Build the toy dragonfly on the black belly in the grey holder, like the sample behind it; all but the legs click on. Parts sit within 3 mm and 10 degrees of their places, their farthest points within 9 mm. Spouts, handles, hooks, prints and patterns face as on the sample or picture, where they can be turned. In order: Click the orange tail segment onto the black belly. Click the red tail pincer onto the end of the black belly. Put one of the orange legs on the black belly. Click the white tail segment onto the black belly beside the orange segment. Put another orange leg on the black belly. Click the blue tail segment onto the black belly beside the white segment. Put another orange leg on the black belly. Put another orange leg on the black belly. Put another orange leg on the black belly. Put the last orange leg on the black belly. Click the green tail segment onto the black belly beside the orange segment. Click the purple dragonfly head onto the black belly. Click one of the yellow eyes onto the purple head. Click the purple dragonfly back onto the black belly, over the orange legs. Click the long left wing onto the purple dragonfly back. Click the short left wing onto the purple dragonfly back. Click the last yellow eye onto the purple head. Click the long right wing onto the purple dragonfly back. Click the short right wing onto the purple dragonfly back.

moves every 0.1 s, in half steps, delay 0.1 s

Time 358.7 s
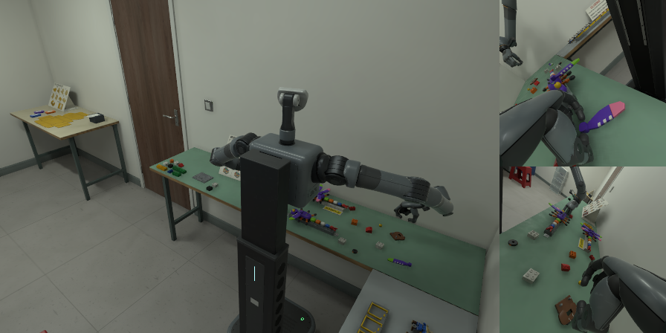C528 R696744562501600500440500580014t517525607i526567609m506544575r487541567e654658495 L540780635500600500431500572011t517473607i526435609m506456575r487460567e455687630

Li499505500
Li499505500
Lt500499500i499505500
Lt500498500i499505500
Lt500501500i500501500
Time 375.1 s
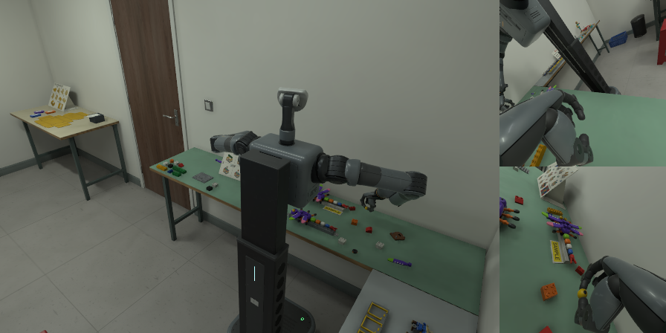C528 R658753600500600501479499598004t517531607i525558608m506545563r486543557e656657504 L484744694500600500470500595013t517474608i526433609m506456575r487459567e456672640

R370500528500462500500
R372500528500462500500
R374498528500464500500
R372498528500464502500
R372498528500462502500
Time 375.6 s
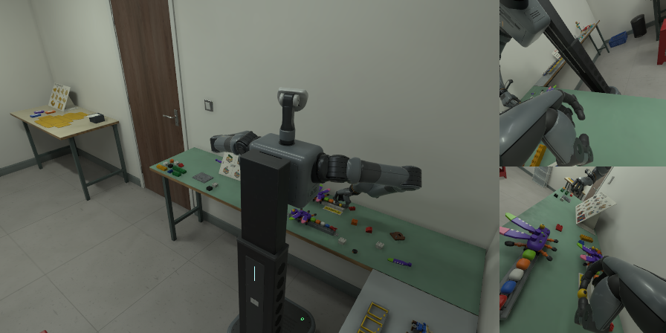C528 R624753608500600501447500585004t517531607i525558608m506545563r486543557e658657516 L484744694500600500470500595013t517474608i526433609m506456575r487459567e456672640

R372498526500462500500
R372498526500464500500
R374500526500464500500e477520586
R376502528500464500500
R378506526500464500500
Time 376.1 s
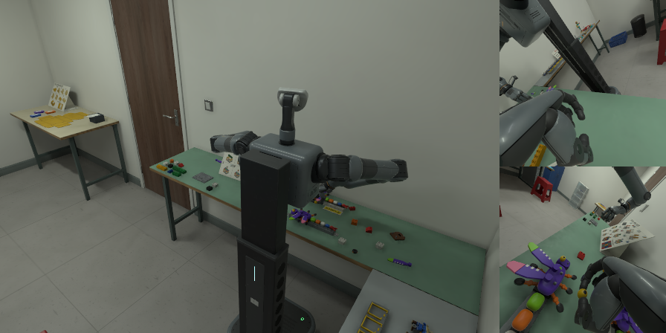C528 R586753616500600500419500559004t517531607i525558608m506545563r486543557e652662543 L484744694500600500470500595013t517474608i526433609m506456575r487459567e455672640

R394514523500470500500
R414526517500476502500
R446536511500484502500
R474540504502492500500
R492530502502498500500
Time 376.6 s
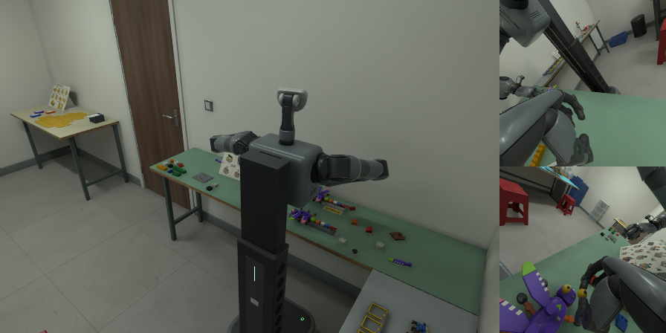C528 R567760620500600500409500542004t517531607i525558608m506545563r486543557e644670556 L484744694500600500470500595013t517474608i526433609m506456575r487459567e455672640

R498516500
R500506500
hold
hold
hold
R502508496
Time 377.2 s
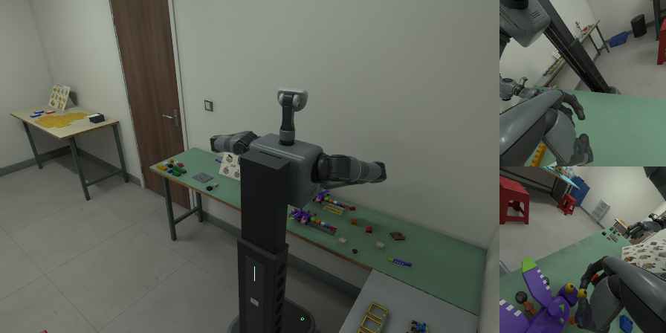C528 R566763620500600500409499542004t517531607i525558608m506545563r486543557e642673557 L484744694500600500470500595013t517474608i526433609m506456575r487459567e456672640

R502514494
R500514498
R498510502
R496508504
R498508504
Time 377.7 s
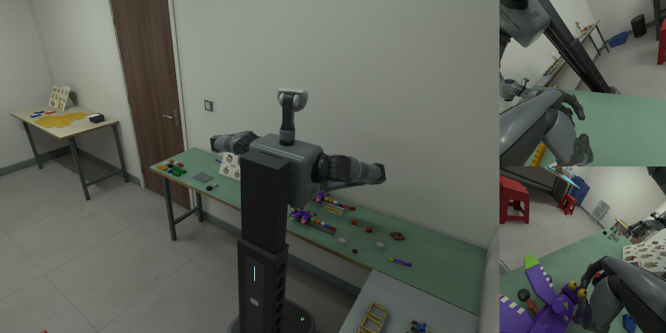C528 R567766620500600500409499542004t517531607i525558608m506545563r486543557e641675557 L484744694500600500470500595013t517474608i526433609m506456575r487459567e456672640

R500506502
R500504500
R500506498
hold
hold
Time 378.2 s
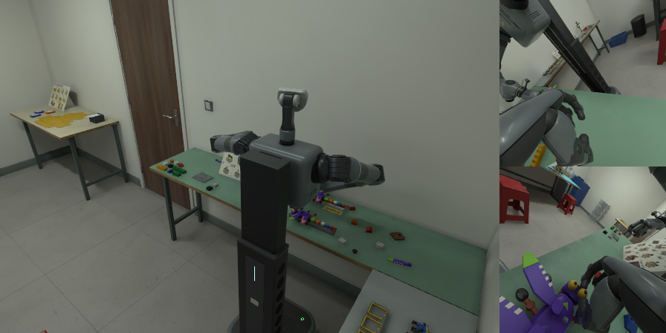C528 R566767620500600501409499542004t517531607i525558608m506545563r486543557e640676557 L484744694500600500470500595013t517474608i526433609m506456575r487459567e456672640

hold
hold
R500500498
R502494498
R502490500
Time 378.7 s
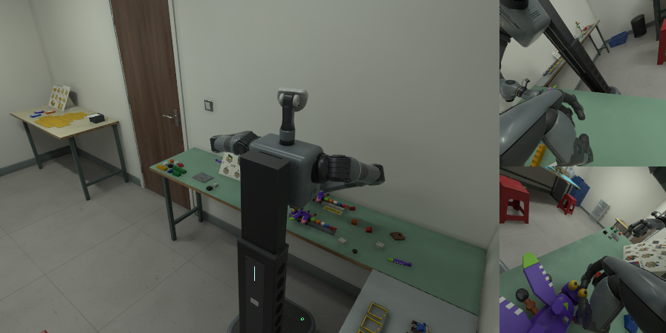C528 R566767620500600501409499542004t516531607i525558608m506545563r486543557e640676557 L484744694500600500470500595013t517474608i526433609m506456575r487459567e456672640

R500488500
R500490500
R500494500
hold
hold
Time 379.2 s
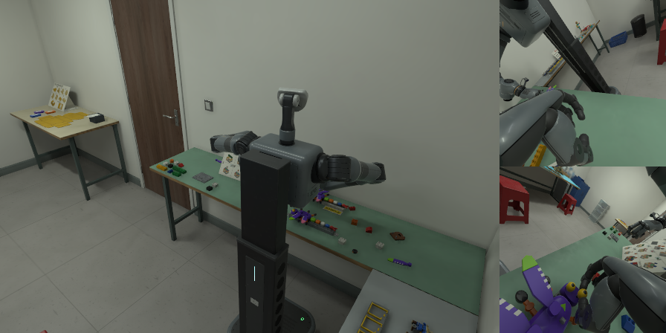C528 R566765620500600501409499542004t516531607i525558608m506545563r486543557e641674557 L484744694500600500470500595013t517474608i526433609m506456575r487459567e456672640

hold
R502502496
R504504494
R502506498
R498508502
R496508504
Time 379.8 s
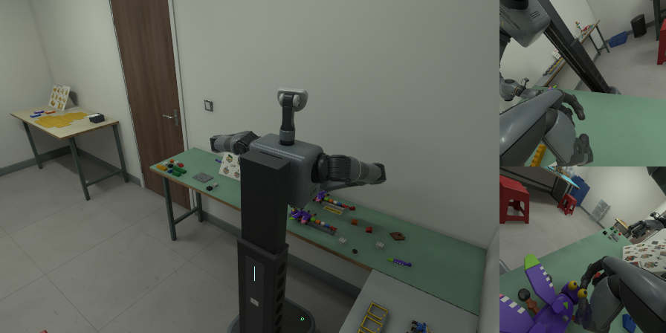C528 R567766620500600501409499542004t516531607i525558608m506545563r486543557e641675557 L484744694500600500470500595013t517474608i526433609m506456575r487459567e456672640

R498506504
R498506502
R500506500
R500506498
R500506498
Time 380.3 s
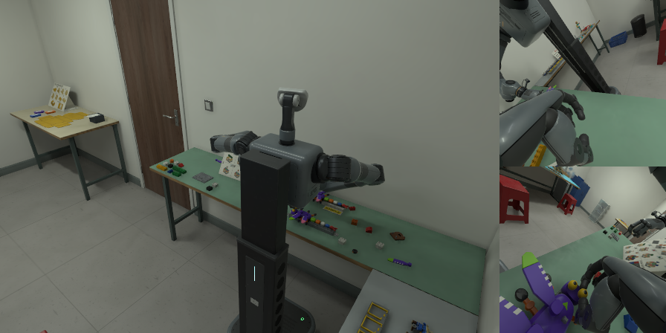C528 R566767621500600501409499542004t516531607i525558608m506545563r486543557e640676557 L484744694500600500470500595013t517474608i526433609m506456575r487459567e456672640

hold
hold
hold
R500500498
R502496498
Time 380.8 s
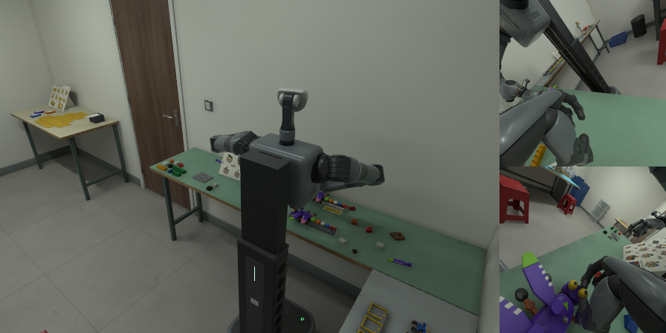C528 R566767621500600501409499542004t516531607i525557608m506545563r486543557e640676557 L484744694500600500470500595013t517474608i526433609m506456575r487459567e456672640

R502492498
R500488498t503506498
R500490500
R500494500
hold
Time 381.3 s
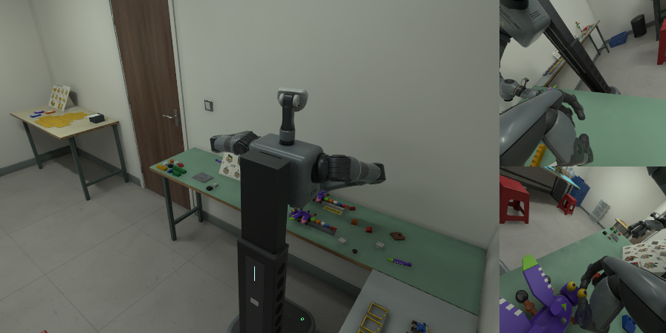C528 R566765620500600501409499542004t517531607i525558608m506545563r486543557e641674557 L484744694500600500470500595013t517474608i526433609m506456575r487459567e456672640

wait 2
R502502498
R502506498
R500508502
R498508504
R498508504
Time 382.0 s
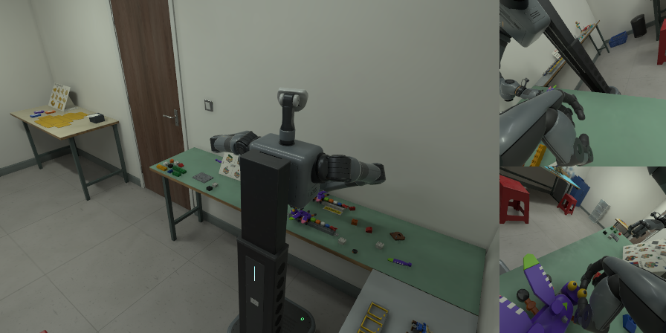C528 R566766620500600500409499542004t517531607i525558608m506545563r486543557e641675557 L484744694500600500470500595013t517474608i526433609m506456575r487459567e456672640

R496506504
R498506502
R500508498
R502506498
hold
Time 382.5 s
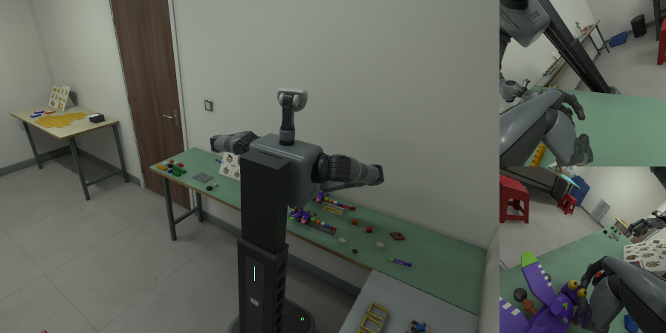C528 R566768621500600500409500542004t517531607i525558608m506545563r486543557e640677557 L484744694500600500470500595013t517474608i526433609m506456575r487459567e456672640

R500502500
hold
hold
Rt501505498i499495498
Rt500502499i500498499
Rt500499500i500501500
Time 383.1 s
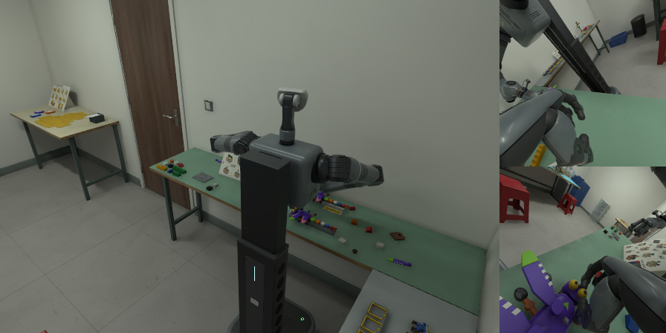C528 R566768621500600501409499542004t517531607i525558608m506545563r486543557e639677557 L484744694500600500470500595013t517474608i526433609m506456575r487459567e456672640

Rt500499500
Rt500498500i500502500
Rt500497500i500502500
Rt500495501i500504500
Rt501497500i501504500
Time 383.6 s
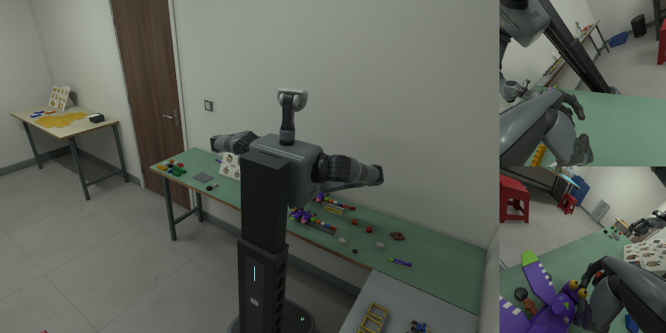C528 R566768621500600500409500542008t517529607i525560608m506545563r486543557e639677557 L484744694500600500470500595013t517474608i526433609m506456575r487459567e456672640

Rt501500500i500504500
Ri500503500m500499502r500499502
Rt500501500m500500506r500499505
R500498500m500500506r500498506
R500496500m500500506r500499505
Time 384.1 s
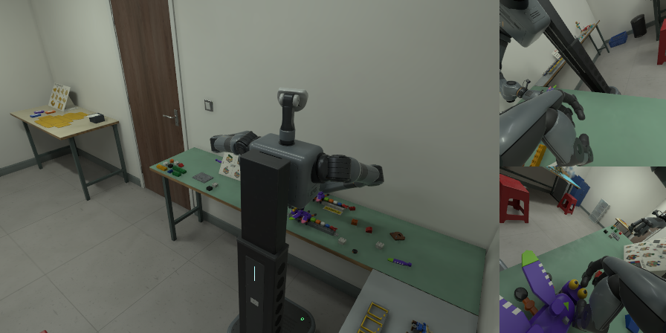C528 R566768621500600500409500542012t518527607i526565608m506544567r487542560e639677557 L484744694500600500470500595013t517474608i526433609m506456575r487459567e456672640

R500490500m500499505r500499504
R500484498m500499504r500500503
R500478498m500500503r500500503
R502478500t500500501i500500501m500500502r500500502
hold
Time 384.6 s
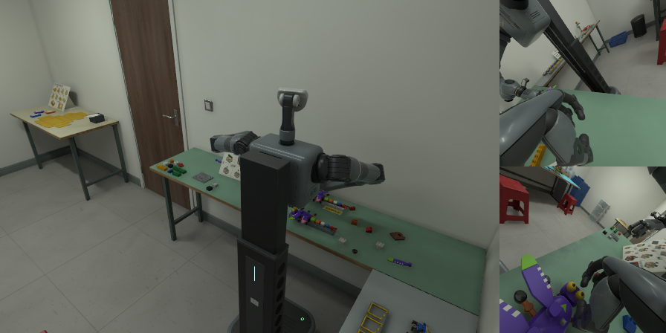C528 R566765621500600501409499542011t518527607i526565608m506543573r487541565e641675557 L484744694500600500470500595013t517474608i526433609m506456575r487459567e456672640

R500496500m500500501
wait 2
Rt500503500i500497500
R500498500t500505500i500495500
R500498498i500495500
Ri500494500
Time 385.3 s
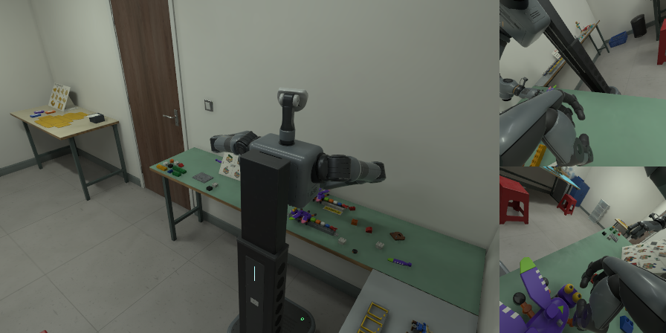C528 R566763621500600500409499542008t518529608i525563609m506544575r487540567e641673558 L484744694500600500470500595013t517474608i526433609m506456575r487459567e456672640

R498500498498500500500t500502500i500494500
Ri500494500
Rt500502500i500494500
Rt500503500i500494500
R500506500t500504500
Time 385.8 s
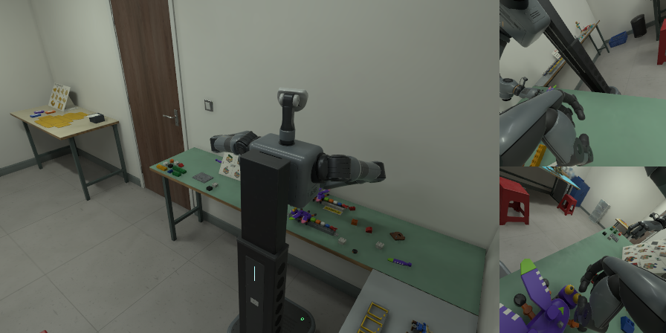C528 R566763621500600500409500542000t518533608i525554609m506544575r487540567e641673558 L484744694500600500470500595013t517474608i526433609m506456575r487459567e456672640

R500512500t500505499i500498499
R500514498t500505499
R500516498t500502499i500497499
R498522498t500503499i500496498m500500498r500500498
R498528496t500504499i499495498m500500497r500500497
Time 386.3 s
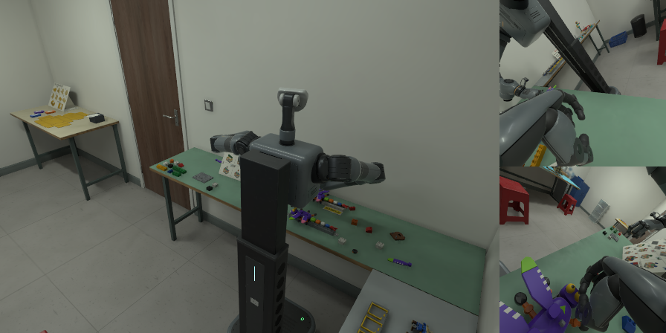C528 R566765621499600500409500542000t518537607i524550608m506544575r487540567e640674558 L484744694500600500470500595013t517474608i526433609m506456575r487459567e456672640

R498532496
R498534494t501506500i500496499m500500497r500500497
R500534494
Rt501508500i500496499m500500497r500501498
hold
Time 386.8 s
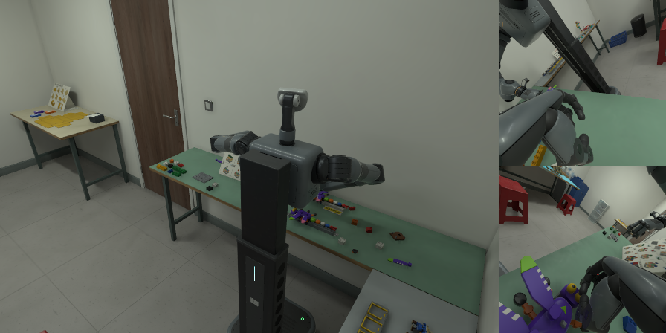C528 R565766621499600500409499542000t517535604i524548605m506544570r487541562e640675558 L484744693500600500470500595013t517474608i526433609m506456575r487459567e456672640

Rt501509500i499495499m500500498r500501498 L500502504
R500528494t502509499
R500504494t501504501i500501501m500500501r500499500
R504476492498498498500t501496503i501512504m500500504r500499504
R520448480500494500500t501489503i502519503m500500506r500499505
R548430463502488500500t500488503i502518502m500500505r500500505
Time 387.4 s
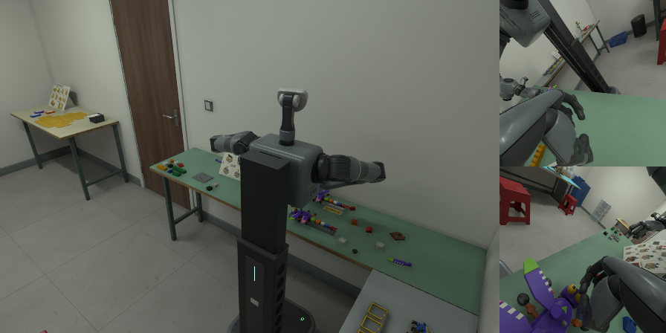C528 R566762619500600499409500541000t517535606i525553607m506544571r487540563e641673558 L484745694500600500470500595013t517474608i526433609m506456575r487459567e455672640

R577448437500480500500i501511501r500500503 L502496496
R599472421500474500500t500497500
R609490415500472502500 L504500500
R609498415498472502500 L502502502500502500500
R609502413498472500500
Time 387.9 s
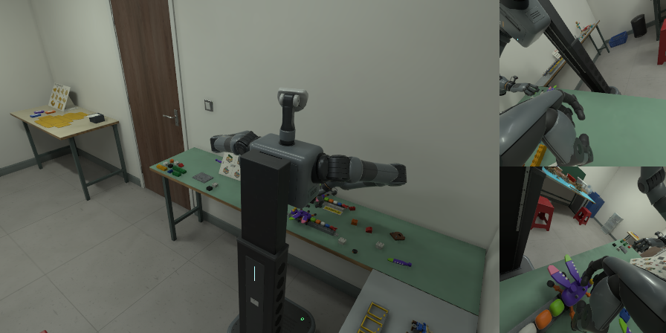C528 R589753601500600501402500522014t517525608i526568609m506544575r487540567e654665537 L485744694500600500470500595013t517474608i526433609m506456575r487459567e456672640

R607502415498470500500
R607500415500470500500 L496500498
R609500415500472500500
R611502413498472500500
R609502415498472500500
